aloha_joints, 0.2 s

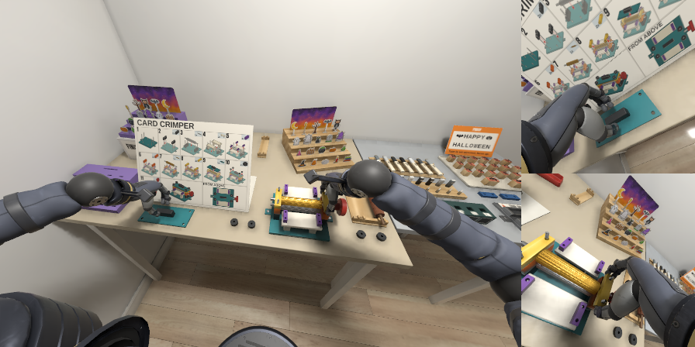R joints 64 35 -62 118 42 -95 62, 519 -95 96, 0 0 -100, 99 10 0, 66, tips 15 5 124, 24 86 125, 6 87 125, -10 43 56, -22 41 51. L joints 91 105 -103 130 58 -52 43, 393 428 54, 0 -1 -100, -99 -11 0, 32, tips 15 -23 125, 24 -70 125, 7 -70 125, -10 -40 66, -21 -39 60. Torso joints 653. Base. Camera 131 21 522, 72 18 -67, 25 -97 0
[1.590, 1.832, -1.790, 2.276, 1.017, -0.899, 0.742, 0.33, 0.015, -0.023, 0.125, 0.024, -0.070, 0.125, 0.007, -0.070, 0.125, -0.010, -0.040, 0.066, -0.021, -0.039, 0.060, 1.114, 0.607, -1.082, 2.067, 0.725, -1.659, 1.084, 0.69, 0.015, 0.005, 0.124, 0.024, 0.086, 0.125, 0.006, 0.087, 0.125, -0.010, 0.043, 0.056, -0.022, 0.041, 0.051, 0.653, 0.000, 0.000, 0.000]

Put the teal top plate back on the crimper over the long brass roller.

[1.578, 1.821, -1.809, 2.265, 0.993, -0.874, 0.755, 0.33, 0.015, -0.023, 0.125, 0.024, -0.070, 0.125, 0.006, -0.070, 0.125, -0.010, -0.041, 0.066, -0.021, -0.039, 0.060, 1.108, 0.607, -1.085, 2.065, 0.718, -1.653, 1.084, 0.54, 0.017, 0.034, 0.121, 0.023, 0.072, 0.124, 0.006, 0.074, 0.123, -0.010, 0.042, 0.056, -0.021, 0.041, 0.052, 0.653, 0.000, 0.000, 0.000]
